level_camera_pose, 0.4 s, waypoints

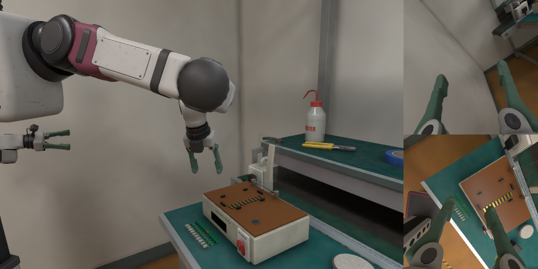R 2 258 694, 15 95 28, 95 -6 -32, 62. L -621 225 1050, 88 11 47, 39 40 -83, 100. Camera 458, -1 22 98, 100 5 0
R501565423515595528595494468062 L345556512588511547539540417100

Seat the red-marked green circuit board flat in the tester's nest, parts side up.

R491578416504596528600494506062
